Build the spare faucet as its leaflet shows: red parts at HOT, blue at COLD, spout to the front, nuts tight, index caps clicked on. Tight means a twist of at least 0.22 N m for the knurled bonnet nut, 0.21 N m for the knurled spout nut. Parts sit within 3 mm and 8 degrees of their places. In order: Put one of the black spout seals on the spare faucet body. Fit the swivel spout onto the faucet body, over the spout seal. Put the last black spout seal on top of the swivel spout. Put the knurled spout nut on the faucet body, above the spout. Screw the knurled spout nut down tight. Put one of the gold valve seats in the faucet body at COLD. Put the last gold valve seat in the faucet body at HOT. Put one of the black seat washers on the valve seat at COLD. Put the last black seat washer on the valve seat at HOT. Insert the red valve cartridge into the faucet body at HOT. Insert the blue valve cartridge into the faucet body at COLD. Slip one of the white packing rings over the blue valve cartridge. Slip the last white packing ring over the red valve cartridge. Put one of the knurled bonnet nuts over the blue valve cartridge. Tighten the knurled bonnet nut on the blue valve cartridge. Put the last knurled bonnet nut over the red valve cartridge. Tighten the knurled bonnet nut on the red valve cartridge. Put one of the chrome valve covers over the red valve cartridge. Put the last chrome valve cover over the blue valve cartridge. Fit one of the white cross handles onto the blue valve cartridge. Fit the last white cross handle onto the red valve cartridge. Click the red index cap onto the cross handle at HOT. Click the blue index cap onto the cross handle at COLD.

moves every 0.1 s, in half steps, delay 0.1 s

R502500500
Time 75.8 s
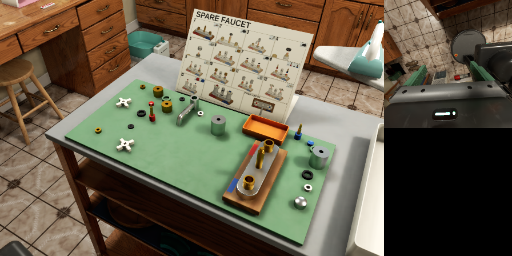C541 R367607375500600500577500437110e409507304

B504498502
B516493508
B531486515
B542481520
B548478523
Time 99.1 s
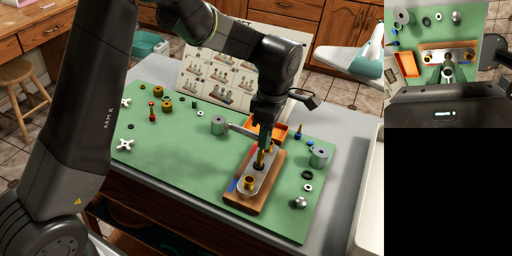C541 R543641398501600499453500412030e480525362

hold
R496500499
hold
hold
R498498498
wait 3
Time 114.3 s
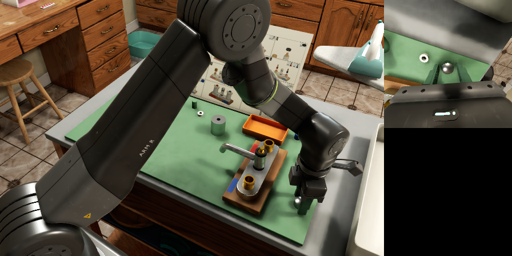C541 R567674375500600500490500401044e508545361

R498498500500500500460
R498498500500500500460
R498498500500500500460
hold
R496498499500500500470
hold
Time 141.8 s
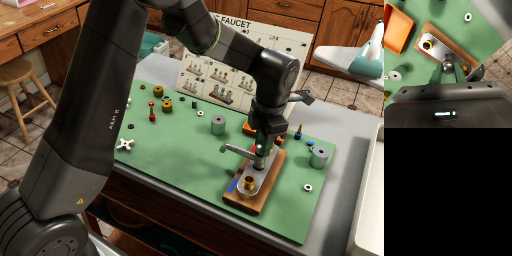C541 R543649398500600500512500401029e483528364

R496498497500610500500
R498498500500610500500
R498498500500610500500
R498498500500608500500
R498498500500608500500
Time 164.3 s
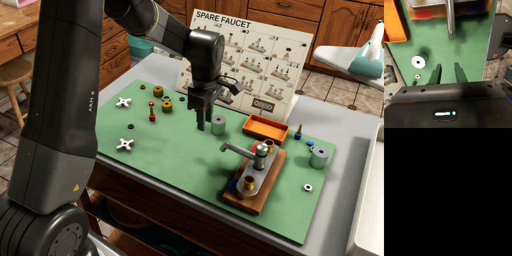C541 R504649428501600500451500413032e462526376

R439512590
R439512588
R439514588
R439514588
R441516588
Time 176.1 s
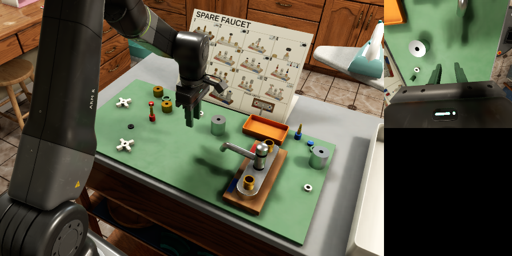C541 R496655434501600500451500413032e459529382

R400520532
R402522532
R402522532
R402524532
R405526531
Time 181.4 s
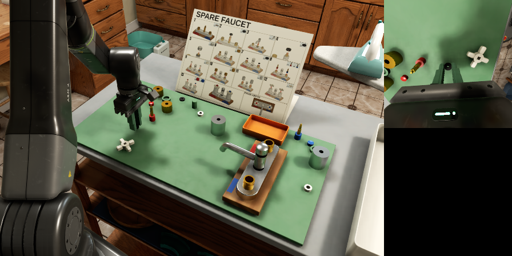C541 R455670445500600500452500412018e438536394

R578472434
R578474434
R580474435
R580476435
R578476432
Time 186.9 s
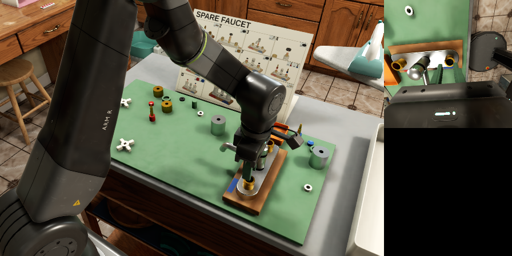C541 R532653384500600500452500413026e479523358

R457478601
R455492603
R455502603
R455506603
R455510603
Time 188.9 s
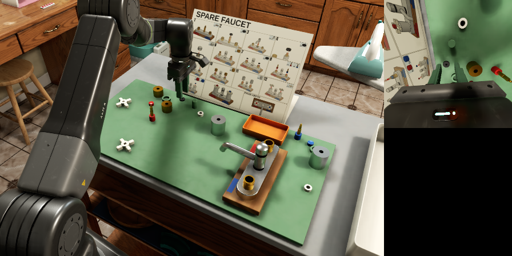C541 R490668487500600499451500413032e457564414

R500502498
hold
hold
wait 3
R503498496
hold
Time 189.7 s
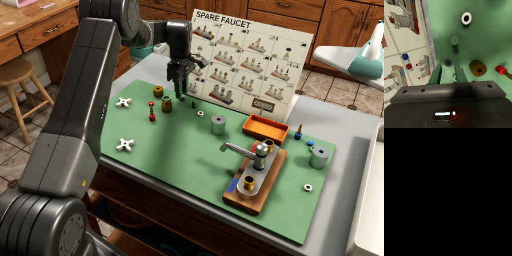C541 R489670489500600500452500413032e456565415

hold
hold
R501502496
R501508496
R500514498
R500518498
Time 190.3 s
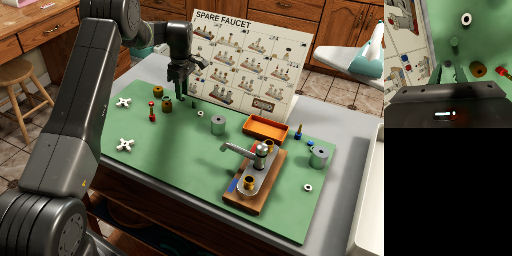C541 R489671488500600500452500413032e457565415

R500514498
R500506498
R500500498
R500500498500500500497
R501498496500500500496
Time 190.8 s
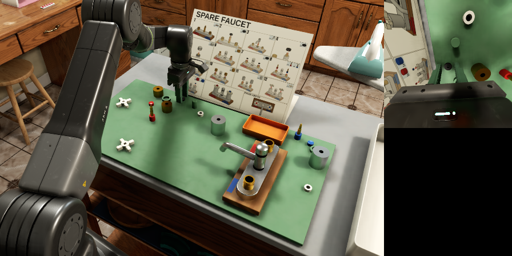C541 R490674488500600500452500413032e457567416

hold
R500498498500500500497
hold
R500498498500500500497
hold
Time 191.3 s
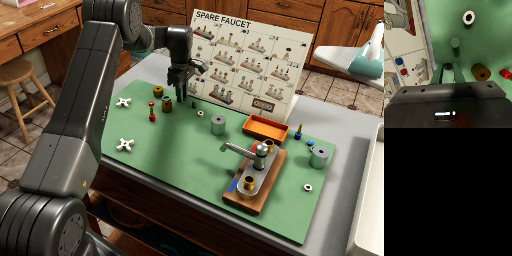C541 R490674488500600500451500413025e457568416

R500498498500500500497
R500498498
hold
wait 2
R505474491
R515448480
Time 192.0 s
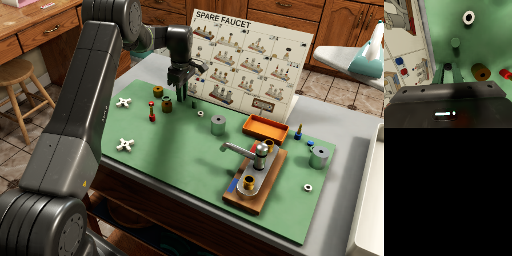C541 R490674488500600500451500413019e457568416

R534434460
R551438441
R561446428
R563456424
R566464421
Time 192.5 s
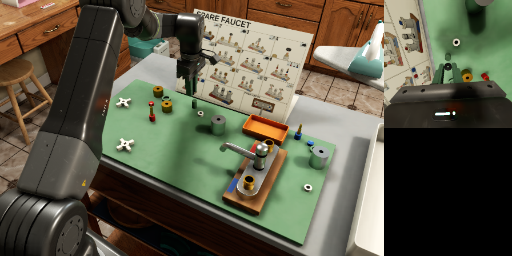C541 R499660477500600500451500413019e461554406

R568470419
R568476419
R568480419
R569484417
R569486417
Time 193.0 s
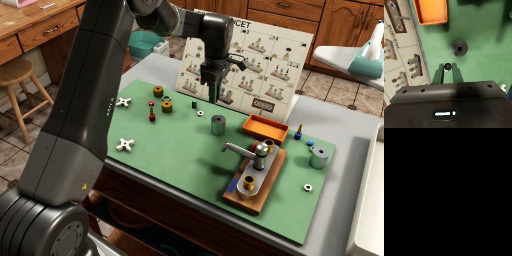C541 R518652455500600500451500413019e470543393

R569488417
R569490417
R569494417
R568496419
R568500419
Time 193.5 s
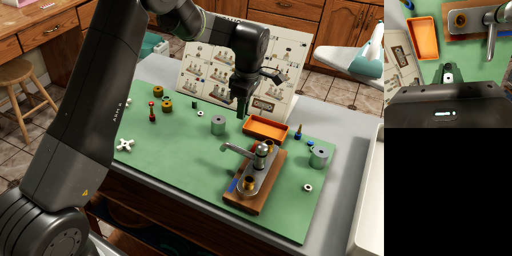C541 R536650433500600500452500413019e480538382

R566504423
R551510439
R535514456
R515512478
R503508492
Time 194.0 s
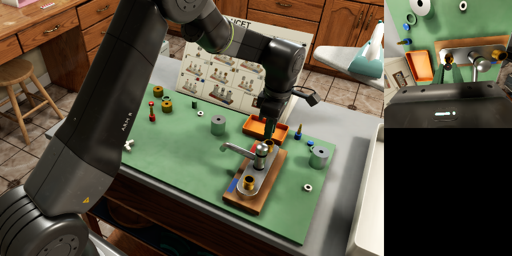C541 R552652414500600500451500413019e490538375

R498504500
R498502500
hold
hold
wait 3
R496500501
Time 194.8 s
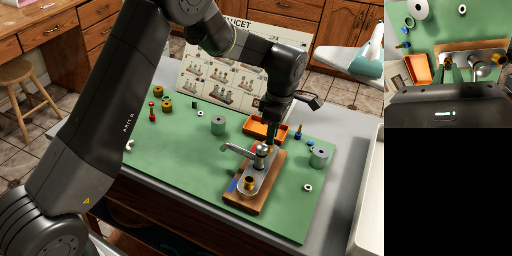C541 R552653414500600500451500413019e490538375

hold
hold
hold
R494506499
R492514501
R496514501
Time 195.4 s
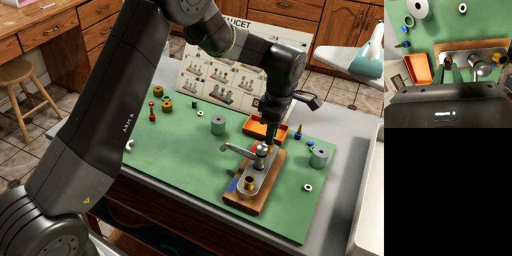C541 R552655415500600500452500413019e490539376

R500508498
R503504496
R500504498
R500502500
R498502498
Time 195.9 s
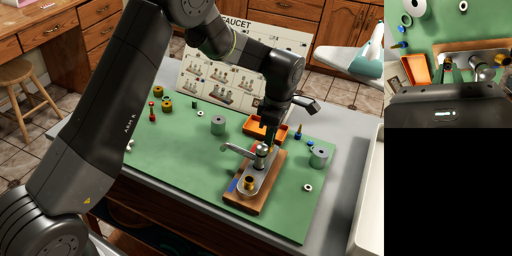C541 R552657415500600500451500413019e491540376

hold
hold
hold
R500498500500500500507
hold
hold
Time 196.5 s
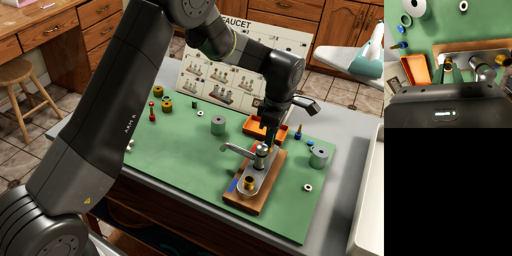C541 R552657415500600500451500413019e491540376

hold
hold
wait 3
R483484508
R463468517500498500500
R437466529500494500500
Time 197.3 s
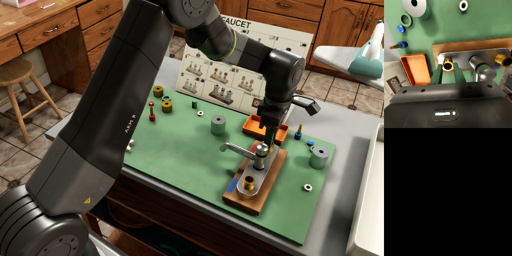C541 R551657415500600500451500413026e490539376

R418476539500494500495
R409486545500494500500
R406490547500494500500
R406494547500494500500
R407496545500492500500
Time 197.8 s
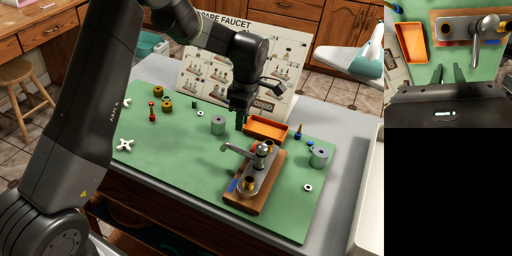C541 R530651426500600499456500410021e477533379

R407498545500492500500
R407500545502494502500
R407504545502494502500
R409504545500494500500
R409504545500494500500
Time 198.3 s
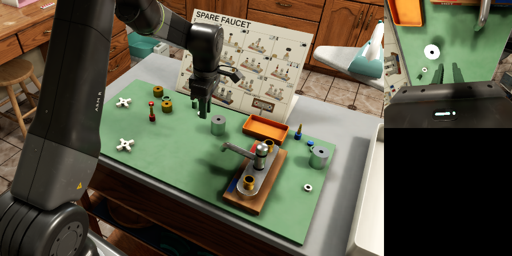C541 R503651440500600500463500407021e461531385

R407506545502494502500
R407508545502494502500
R409510545500494500500
R411512546500494500500
R415516542502494500500
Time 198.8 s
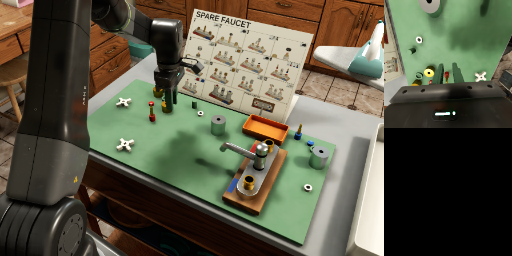C541 R478654453501600499468499405021e448534391

R435518531502494502500
R457518520
R478514509
R494508501
hold
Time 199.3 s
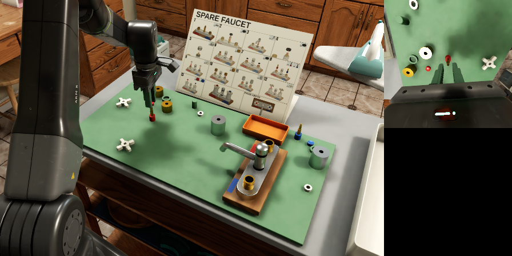C541 R465658460500600500471499404021e443537395

hold
R500498498
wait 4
R503498496
hold
hold
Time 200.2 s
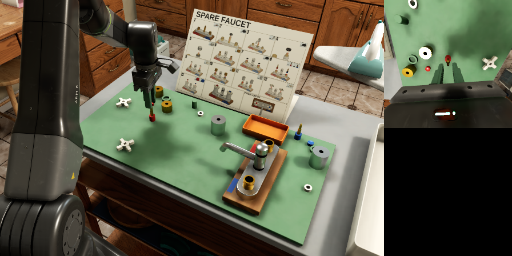C541 R465659460500600500471500404021e443537396

hold
R500506498500502500500
R501516496500504500500
R501522496
R500520498
R500514498
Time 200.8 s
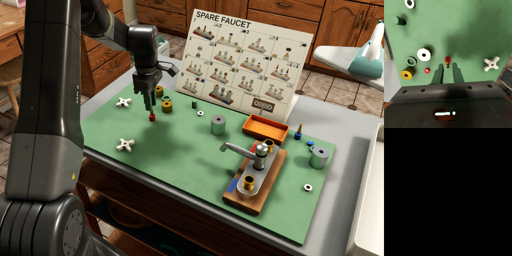C541 R465662460500600500469500405021e443539398

R500508498
hold
hold
R500498498500500500479
hold
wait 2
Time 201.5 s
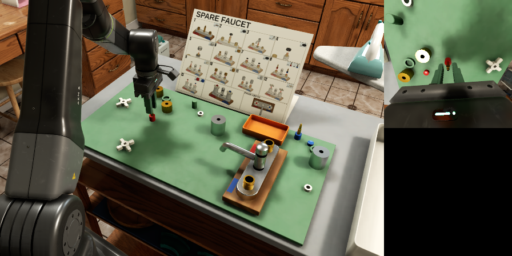C541 R465664460500600500469500405021e443540398

hold
hold
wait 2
R520484487500502500500
R542472476500504500500
R564464465502504500500
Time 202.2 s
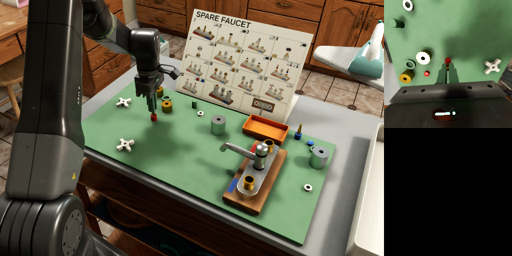C541 R469661458500600500468500405006e446538396

R579466457500504500500
R587468454500506500500
R590472452500506500500
R590472452500506498500
R590474450
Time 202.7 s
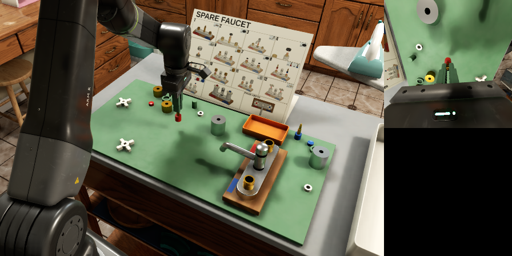C541 R490654447499600500464500407006e455533389

R590474452498504500500
R590476452498506500500
R590478452500506498500
R588478450500506498500
R590478450500506500500
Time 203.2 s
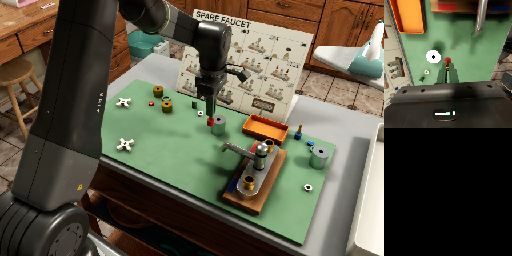C541 R514648434500600500459500409006e466530381

R590480452500506500500
R590482452500506500500
R590484452
R588486452500504498500
R583490455500506498500
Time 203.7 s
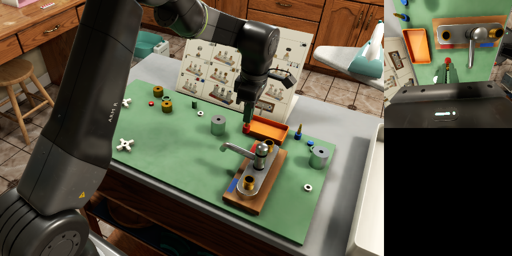C541 R539643421499600500455500411006e478531374

R568498463
R546506474498502500500
R522508487
R505504497
R498502500
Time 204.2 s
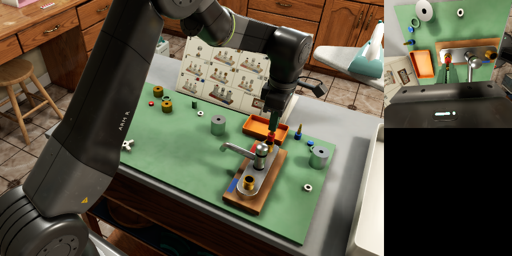C541 R552644414500600500453499412006e487535372

hold
hold
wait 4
R496500499
hold
R496498499
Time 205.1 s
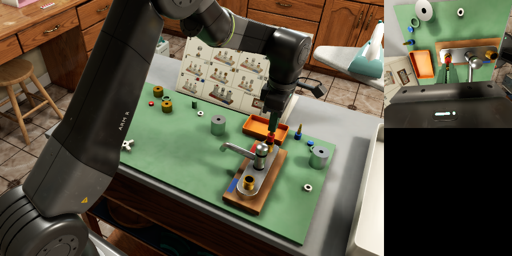C541 R552645414500600500453499412006e487535372

hold
hold
R498504500
R498508500
R498510500
R498506500
